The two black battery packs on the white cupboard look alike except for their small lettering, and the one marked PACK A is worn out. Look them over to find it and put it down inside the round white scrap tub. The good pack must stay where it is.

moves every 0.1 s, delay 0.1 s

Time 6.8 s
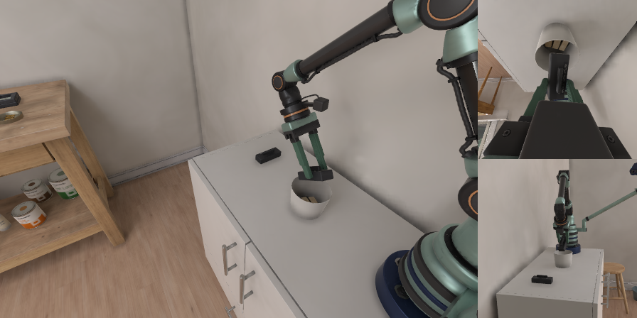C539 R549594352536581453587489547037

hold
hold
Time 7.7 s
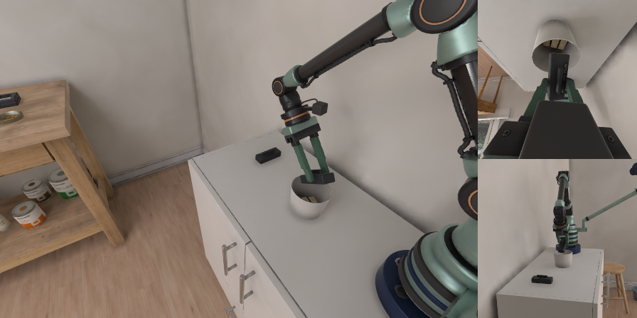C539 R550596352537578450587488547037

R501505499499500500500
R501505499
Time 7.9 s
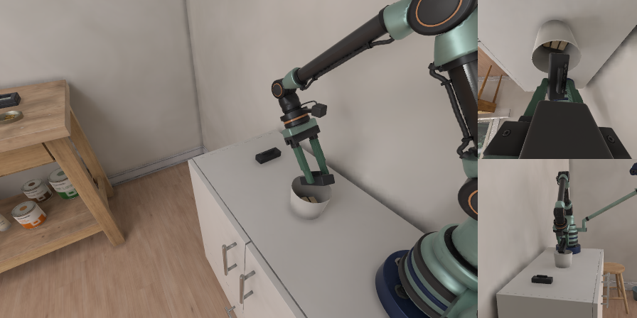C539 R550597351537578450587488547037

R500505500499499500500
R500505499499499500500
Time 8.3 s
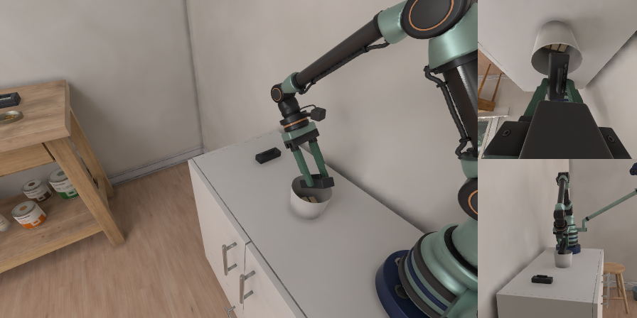C539 R550599351538577449587489548037

R501505500
R500505500499500500500
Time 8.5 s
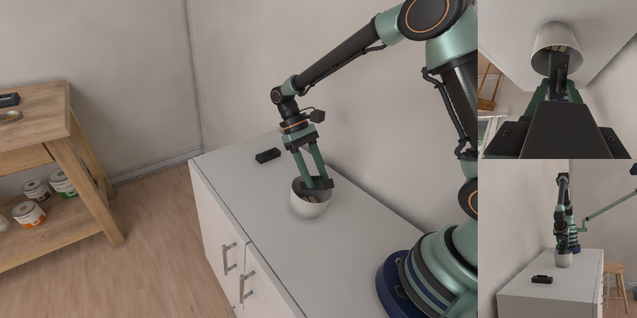C539 R551601351539577449587488548037

R500506500
R500506500
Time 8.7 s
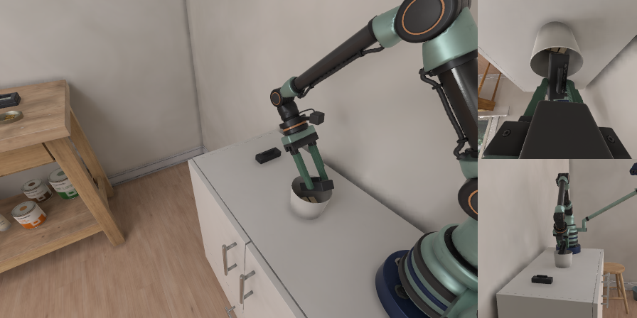C539 R551602351539576449587489548037

R500505500
R500505500
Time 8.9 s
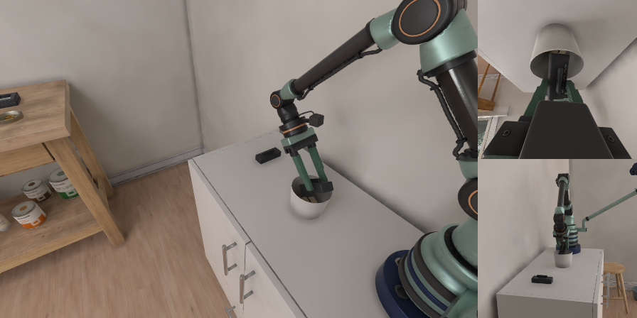C539 R551603351539577449587489549037

R500505500
R500505500
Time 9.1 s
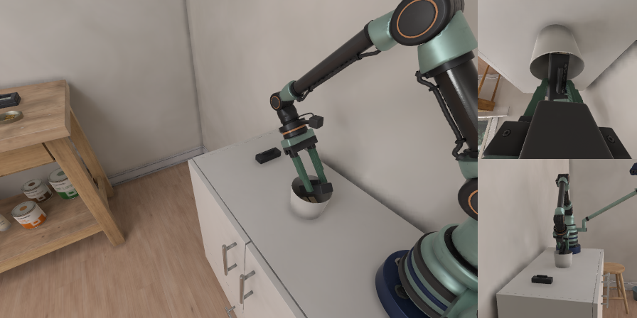C539 R551604351539577449587489548037

R500505500
R500505500
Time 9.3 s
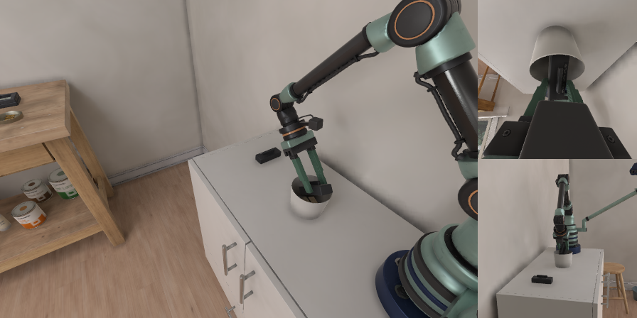C539 R551605351539576449587489548037

R500505500
R499504500
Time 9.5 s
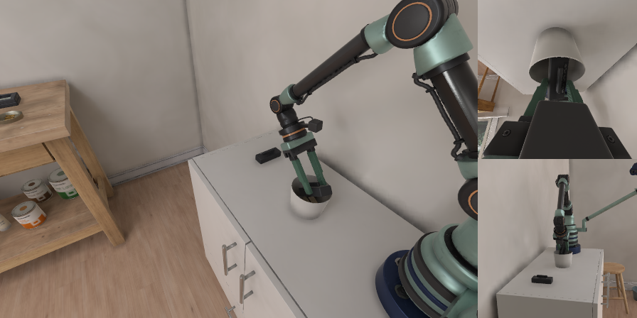C539 R551606351539577449587489548037

R499504500
R500504500
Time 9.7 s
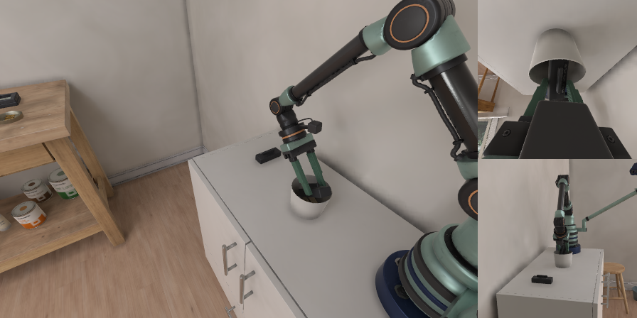C539 R551607351539577449587489549037

R500504500
R500503500
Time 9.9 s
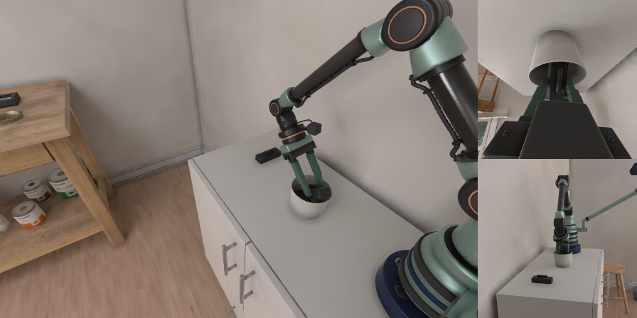C539 R551608351539577449587489548037

R500503500
R500504500
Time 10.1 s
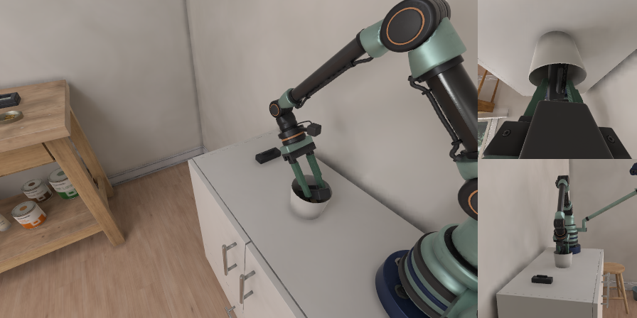C539 R551609351539577449587489548037

R500504500
R500504500
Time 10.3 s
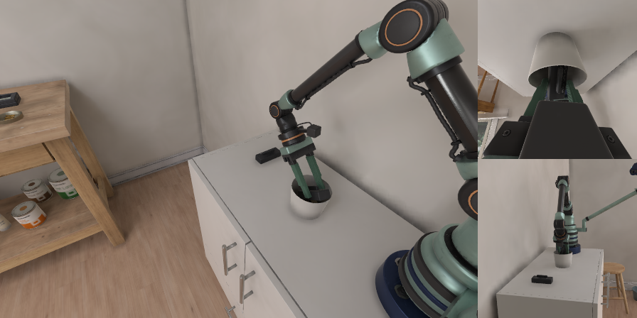C539 R551610351539577449587489548037

R500499500
R500499500500500500500
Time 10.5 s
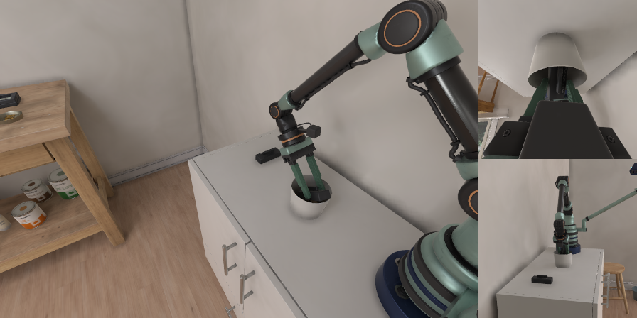C539 R551610351539576448587489549037

hold
hold
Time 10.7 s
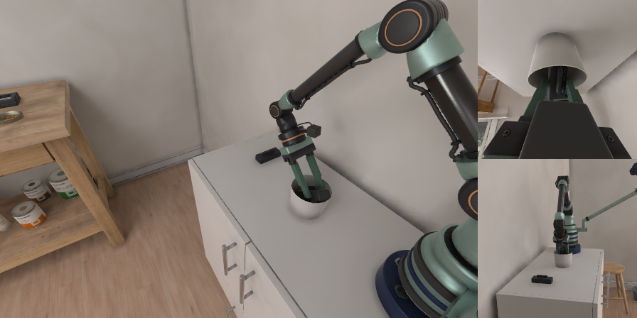C539 R551610351539577449587489549037

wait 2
R500500500500500500510
R500500500500500500509
hold
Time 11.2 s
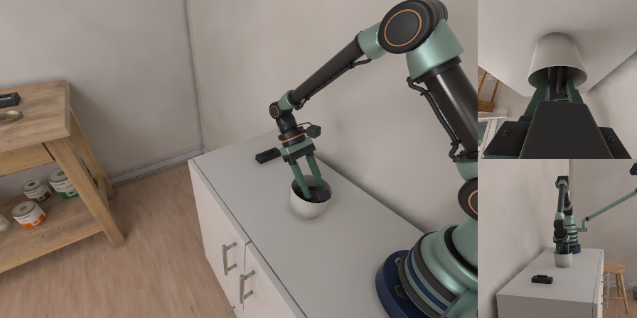C539 R551610351539576449587489549037

hold
R499499500
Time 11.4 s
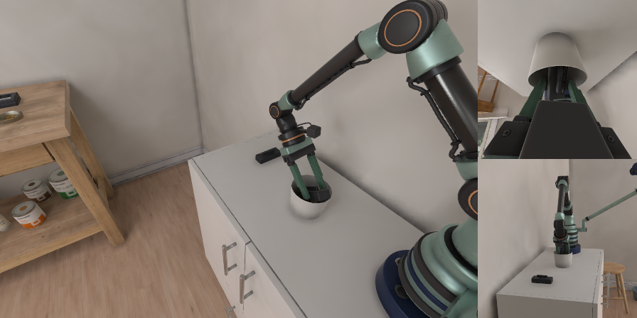C539 R551610351539576448587489549046

R499492500
R500482500
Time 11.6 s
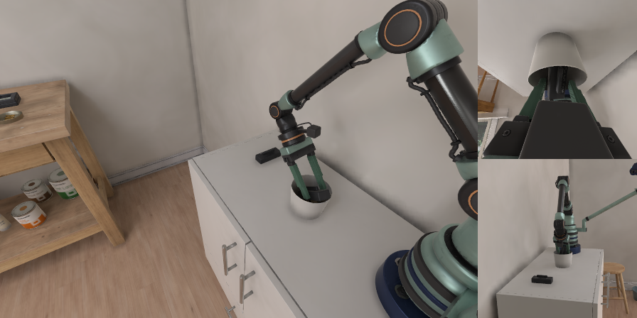C539 R551610351539576449587489549046

R500471501501500501500
R499463502504500503500
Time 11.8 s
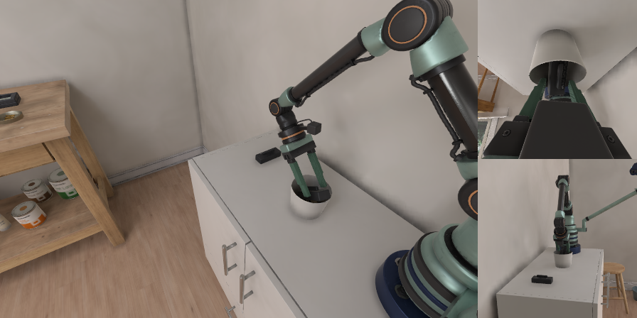C539 R551607351539576449587489549046

R498460503511500509500
R497461504518500514534
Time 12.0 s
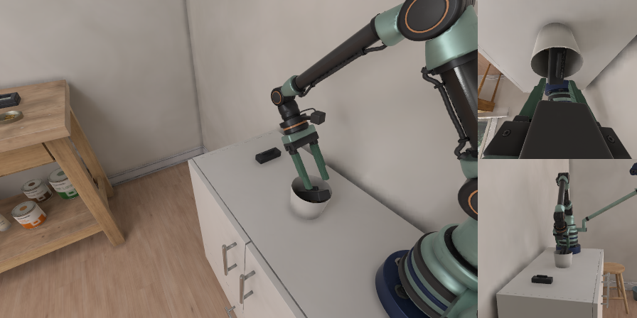C539 R550599351537579451587489548046

R496468505524500518500
R495477506526500520500
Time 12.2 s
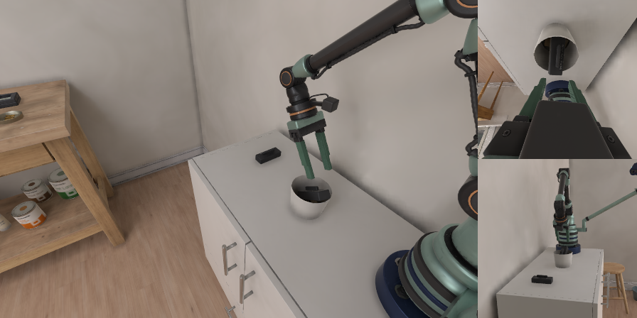C539 R550591352529588461588492547046

R495484507526500520500
R494486508526500520500
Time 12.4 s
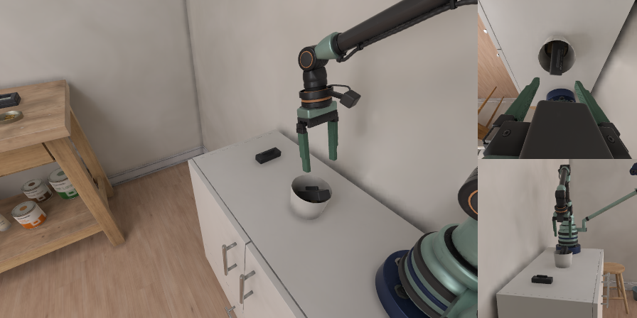C539 R549585353516597479589495546080

R495489507524500518500
R496491506521500516500
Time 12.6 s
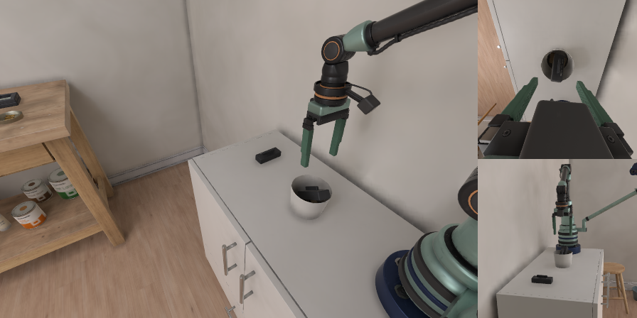C539 R548583355501600498589500546080

R497493504517500513500
R497494503512500509500
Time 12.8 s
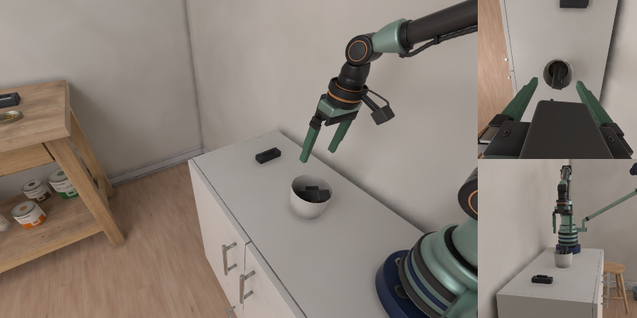C539 R547581356489598514589503546080

R498497502506500505500
hold
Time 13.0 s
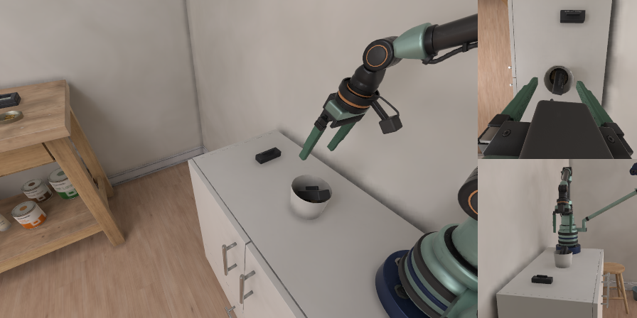C539 R546579357482596524589505546080

hold
hold
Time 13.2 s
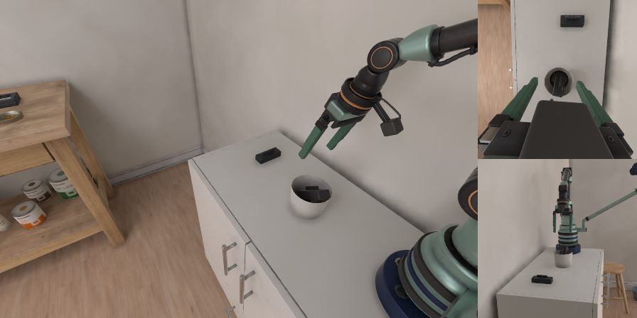C539 R546579357481595525589506546080

hold
hold
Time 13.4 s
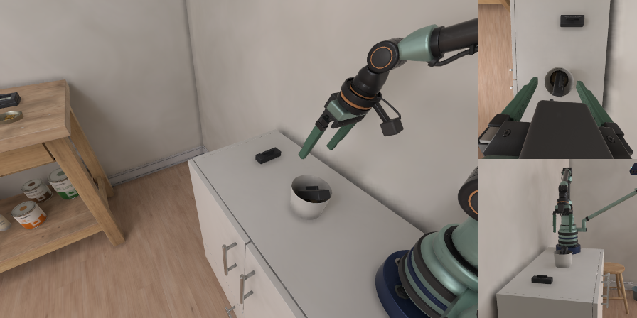C539 R546579357481595525589505546080

hold
hold
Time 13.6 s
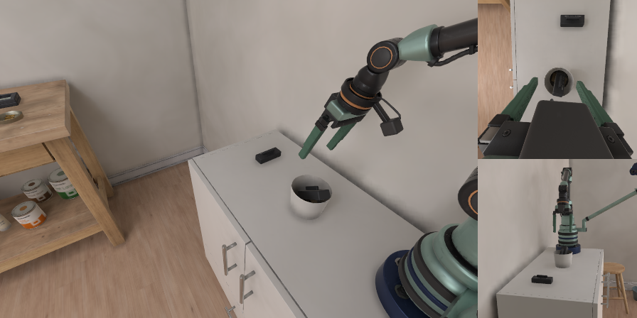C539 R546579357481595525589505546080

hold
hold
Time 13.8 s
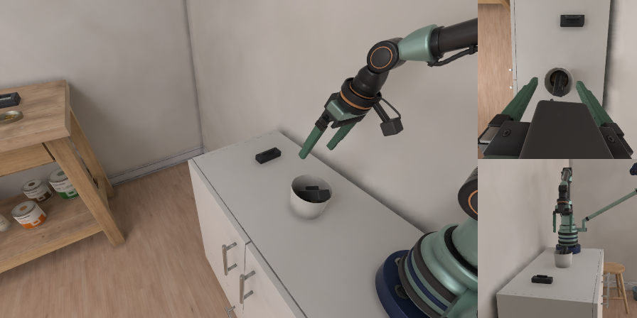C539 R546579357481595525589505546080

done
